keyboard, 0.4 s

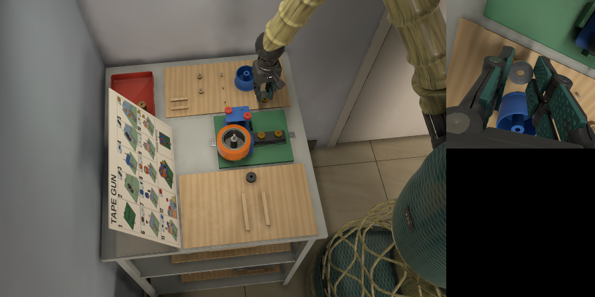R 124 1208 847, -1 100 0, -97 -1 -25, 27. Base. Camera 1286, -1 89 46, 100 1 0

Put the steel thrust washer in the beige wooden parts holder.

> d8 f42 w15 x9
